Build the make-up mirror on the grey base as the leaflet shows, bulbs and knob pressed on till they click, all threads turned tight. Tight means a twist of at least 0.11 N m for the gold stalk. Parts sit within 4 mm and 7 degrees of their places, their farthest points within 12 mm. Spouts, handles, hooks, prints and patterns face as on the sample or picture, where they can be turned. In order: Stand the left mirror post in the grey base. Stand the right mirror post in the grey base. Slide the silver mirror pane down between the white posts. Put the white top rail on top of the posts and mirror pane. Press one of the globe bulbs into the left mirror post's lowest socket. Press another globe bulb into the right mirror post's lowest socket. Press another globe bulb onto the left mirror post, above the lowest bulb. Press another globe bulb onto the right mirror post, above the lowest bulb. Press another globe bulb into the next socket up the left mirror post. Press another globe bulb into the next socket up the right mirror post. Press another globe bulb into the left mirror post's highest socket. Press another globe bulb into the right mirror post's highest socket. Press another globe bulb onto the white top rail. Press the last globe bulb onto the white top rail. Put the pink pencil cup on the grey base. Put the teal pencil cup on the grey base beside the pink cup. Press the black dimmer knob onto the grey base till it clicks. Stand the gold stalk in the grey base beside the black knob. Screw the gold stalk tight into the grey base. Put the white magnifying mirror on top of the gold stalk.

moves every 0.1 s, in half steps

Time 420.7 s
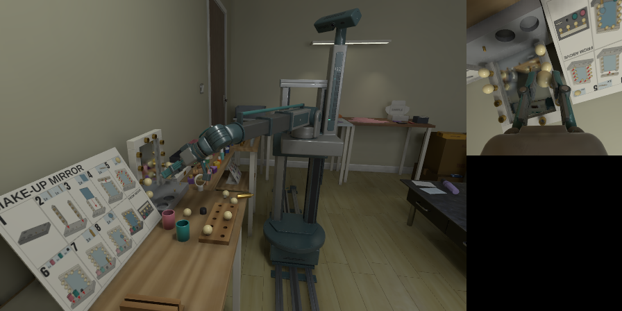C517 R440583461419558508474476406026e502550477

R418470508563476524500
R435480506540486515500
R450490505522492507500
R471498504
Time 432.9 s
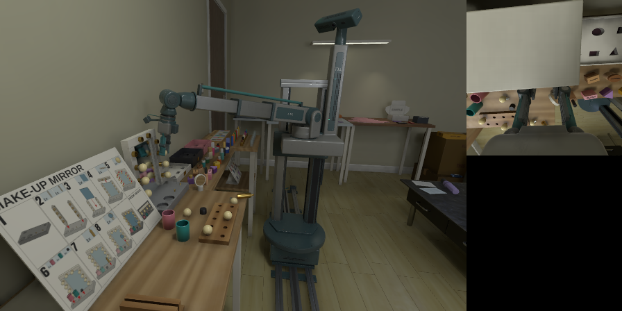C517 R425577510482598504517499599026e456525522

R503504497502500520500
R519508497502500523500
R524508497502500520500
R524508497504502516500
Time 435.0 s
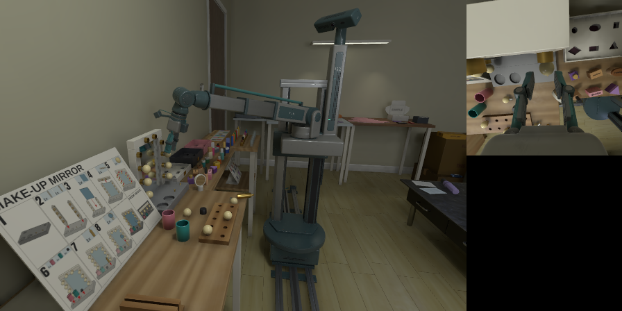C517 R434573507470595506524502597036e470523519

R534530436485554492500
R539552415482572489500
R547568397481588488503
R553580383479600486500
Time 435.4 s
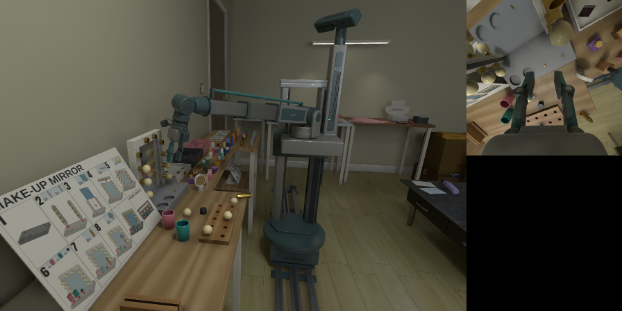C517 R441582492478597507563509577036e471528507

R558586377481608485500
R559590372482612484500
R558586377486612485500
R555580385492606486500
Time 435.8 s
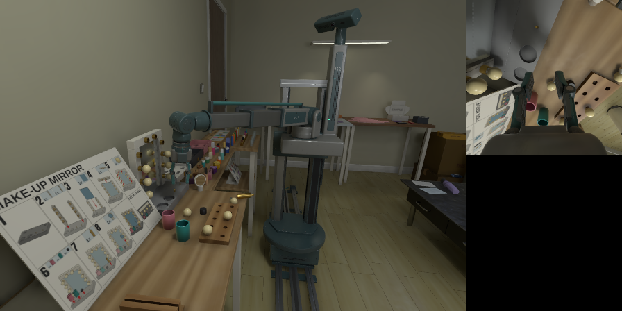C517 R450596471492599507597507523039e472540487

R547568400495592488500
R540556417498576489500
R530542438499558493500
R520530457500540494500
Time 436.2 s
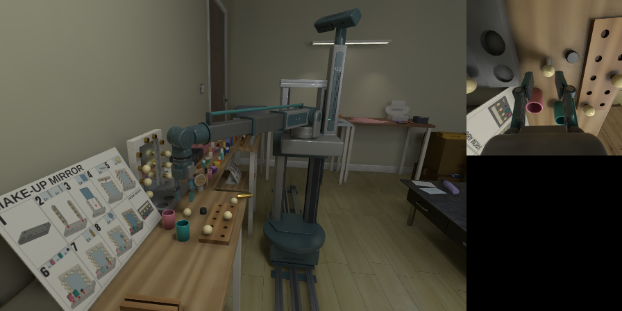C517 R457606457501600508598501479039e473549472

R512518475500524497500
hold
hold
hold
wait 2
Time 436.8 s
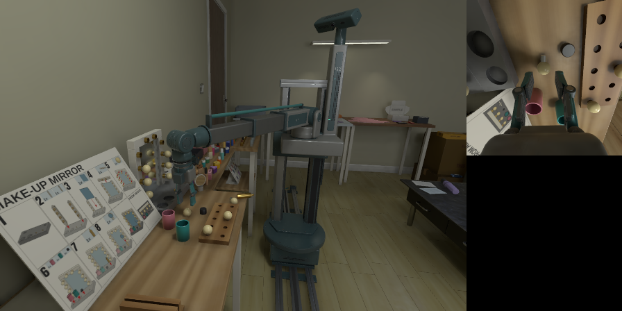C517 R458607455502600508596500472039e473551469

hold
R497500500
hold
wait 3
R500508500497500500496
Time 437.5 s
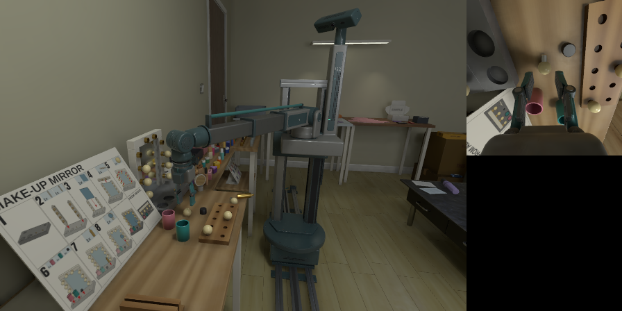C517 R458608455502600508596500472039e473551469

R501520499496500501500
R501538499494500503500
R500552500496500501500
R501552501
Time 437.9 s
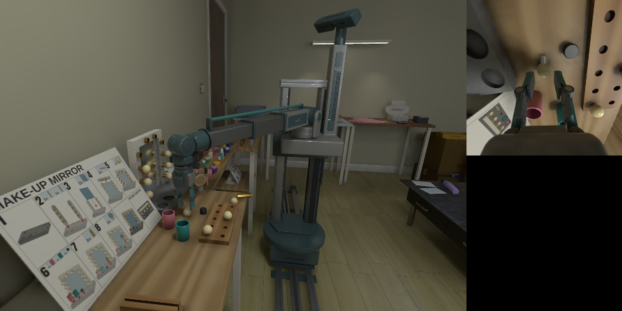C517 R458613455502600505596500472035e473556471

R499542501
R500522500
R500510500500500500465
hold
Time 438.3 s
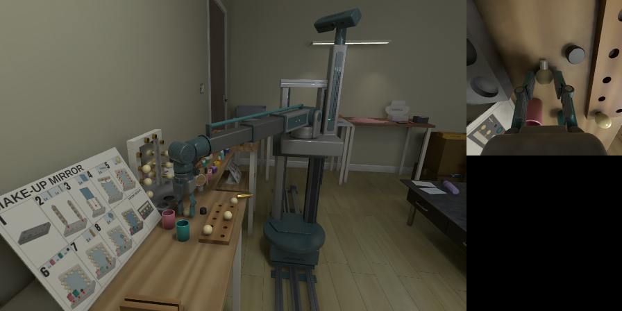C517 R458618455502600505596500472035e473560471

hold
hold
hold
hold
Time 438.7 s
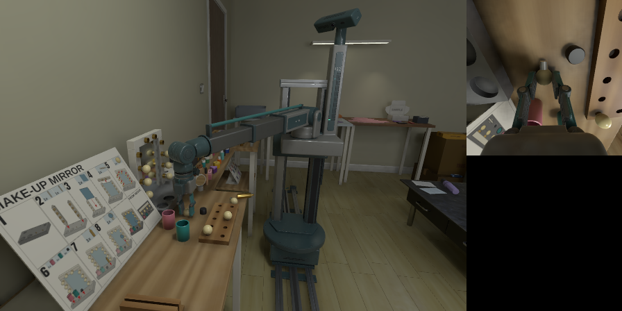C517 R458618455502600505596500472027e473560471

R500498500
R500488500
R500474500
R496454501500492503500
